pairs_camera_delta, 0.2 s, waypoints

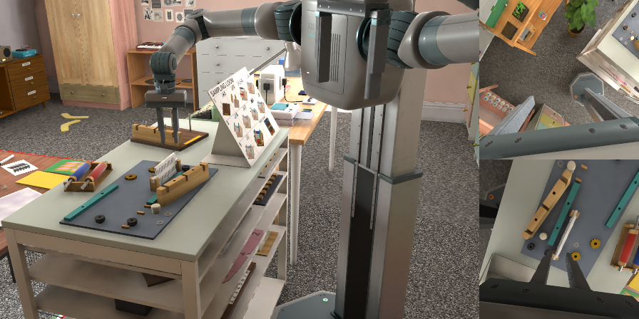R -237 -69 1641, 2 92 39, -100 0 6, 34. L 187 -135 851, 2 92 38, -45 -33 83, 128. Base. Camera 698, -2 -92 -38

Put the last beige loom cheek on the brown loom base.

R: position x=+25 y=+31 z=-70 rotation rx=-0.2 ry=+11.1 rz=+4.7 | L: position x=+0 y=+0 z=+0 rotation rx=+0.1 ry=+0.0 rz=+0.1 | base forward=+0 left=+0 turn_left=+0.0
